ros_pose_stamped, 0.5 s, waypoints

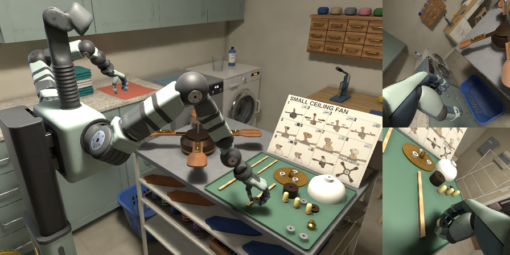R 458 -484 50, 0 0 -100, 65 -76 0, 19, tips 13 24 104, 18 56 105, 3 56 105, -10 51 102. L 425 330 283, 0 0 -100, -99 -17 0, 48, tips 13 -9 104, 17 -70 106, 4 -70 105, -10 -71 103. Base. Camera -270 -927 712, 62 66 -42, 73 -69 -1
right_pose: {position: {x: 0.4583, y: -0.4839, z: 0.0497}, orientation: {x: 0.939, y: 0.344, z: 0.000, w: 0.002}}
right_gripper: {position: 0.0190}
right_thumb: {thumb_x: 0.0127, thumb_y: 0.0244, thumb_z: 0.1042}
right_index: {index_x: 0.0179, index_y: 0.0555, index_z: 0.1051}
right_middle: {middle_x: 0.0028, middle_y: 0.0564, middle_z: 0.1053}
right_ring: {ring_x: -0.0100, ring_y: 0.0505, ring_z: 0.1025}
left_pose: {position: {x: 0.4254, y: 0.3296, z: 0.2829}, orientation: {x: -0.764, y: 0.645, z: -0.001, w: 0.001}}
left_gripper: {position: 0.0480}
left_thumb: {thumb_x: 0.0127, thumb_y: -0.0091, thumb_z: 0.1043}
left_index: {index_x: 0.0173, index_y: -0.0699, index_z: 0.1056}
left_middle: {middle_x: 0.0035, middle_y: -0.0695, middle_z: 0.1052}
left_ring: {ring_x: -0.0105, ring_y: -0.0706, ring_z: 0.1026}
base: {forward: 0.0000, left: 0.0000, turn_left: 0.000}

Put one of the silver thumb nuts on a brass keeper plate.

right_pose: {position: {x: 0.4817, y: -0.3043, z: 0.1229}, orientation: {x: 0.805, y: 0.594, z: 0.002, w: 0.002}}
right_gripper: {position: 0.0044}
right_thumb: {thumb_x: 0.0138, thumb_y: 0.0370, thumb_z: 0.1003}
right_index: {index_x: 0.0174, index_y: 0.0490, index_z: 0.1033}
right_middle: {middle_x: 0.0032, middle_y: 0.0514, middle_z: 0.1038}
left_pose: {position: {x: 0.4255, y: 0.3303, z: 0.2827}, orientation: {x: -0.764, y: 0.645, z: -0.002, w: 0.000}}
left_gripper: {position: 0.0482}
left_thumb: {thumb_x: 0.0126, thumb_y: -0.0088, thumb_z: 0.1041}
left_index: {index_x: 0.0179, index_y: -0.0703, index_z: 0.1048}
left_middle: {middle_x: 0.0033, middle_y: -0.0700, middle_z: 0.1057}
left_ring: {ring_x: -0.0104, ring_y: -0.0707, ring_z: 0.1026}
